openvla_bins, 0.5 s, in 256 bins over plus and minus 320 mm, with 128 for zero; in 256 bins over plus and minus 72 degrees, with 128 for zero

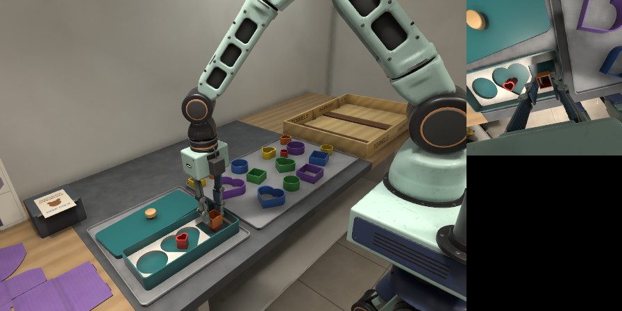R -54 142 787, 7 89 44, 73 -35 59, 31. Base. Camera 535, -6 -89 -44

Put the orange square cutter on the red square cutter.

127 130 130 128 128 128 39 128 128 128
